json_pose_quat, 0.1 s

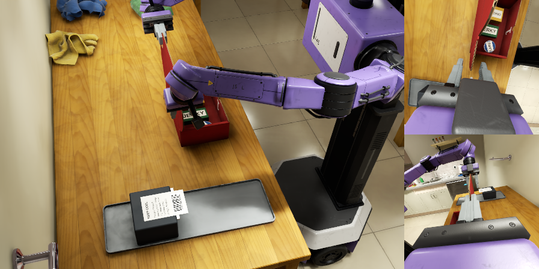R 632 -104 262, 0 100 0, 100 0 -1, 2. L 629 162 201, -1 -44 -90, -100 -2 2, 40. Base. Camera 773 1020 1028, -16 -67 -73, -97 23 0
{"right": {"position": [0.632, -0.104, 0.262], "rotation": [0.504, -0.501, -0.498, -0.497], "gripper": 0.002}, "left": {"position": [0.629, 0.162, 0.201], "rotation": [0.165, 0.697, -0.681, 0.153], "gripper": 0.040}, "base": [0.000, 0.000, 0.000]}

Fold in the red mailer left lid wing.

{"right": {"position": [0.633, -0.105, 0.262], "rotation": [0.505, -0.501, -0.498, -0.496], "gripper": 0.000}, "left": {"position": [0.629, 0.157, 0.192], "rotation": [0.166, 0.697, -0.681, 0.153], "gripper": 0.000}}
